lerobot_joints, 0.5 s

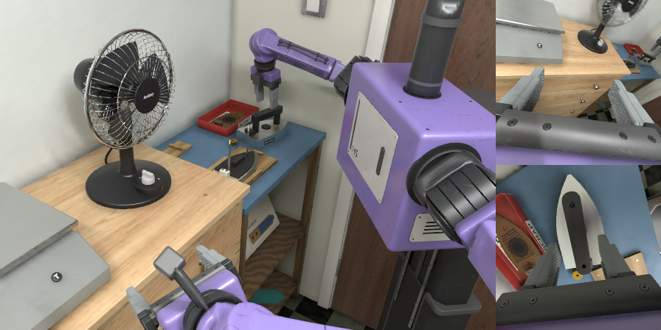R joints 126 129 70 102 -66 -138 -11, 202 -676 140, -14 -10 -99, -58 82 0, 56. L joints 136 88 46 103 -6 -67 138, 511 301 321, 35 -87 -36, -87 -44 22, 94. Torso joints 814. Base. Camera 495 757 775, -14 -84 -52, -99 13 5
{"right_j1.pos": 126.0, "right_j2.pos": 128.8, "right_j3.pos": 70.4, "right_j4.pos": 101.9, "right_j5.pos": -66.0, "right_j6.pos": -138.1, "right_j7.pos": -10.6, "right_grip.pos": 59, "left_j1.pos": 135.9, "left_j2.pos": 88.0, "left_j3.pos": 45.7, "left_j4.pos": 102.9, "left_j5.pos": -6.1, "left_j6.pos": -66.8, "left_j7.pos": 138.1, "left_grip.pos": 100, "t1.pos": 814.0, "forward.pos": 0.0, "left.pos": 0.0, "turn_left.pos": 0.0}

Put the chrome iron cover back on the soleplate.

{"right_j1.pos": 133.1, "right_j2.pos": 133.8, "right_j3.pos": 62.2, "right_j4.pos": 99.2, "right_j5.pos": -79.1, "right_j6.pos": -130.4, "right_j7.pos": -19.7, "right_grip.pos": 59, "left_j1.pos": 135.8, "left_j2.pos": 88.1, "left_j3.pos": 45.7, "left_j4.pos": 102.9, "left_j5.pos": -6.1, "left_j6.pos": -66.7, "left_j7.pos": 138.0, "left_grip.pos": 100, "t1.pos": 814.7, "forward.pos": 0.0, "left.pos": 0.0, "turn_left.pos": 0.0}
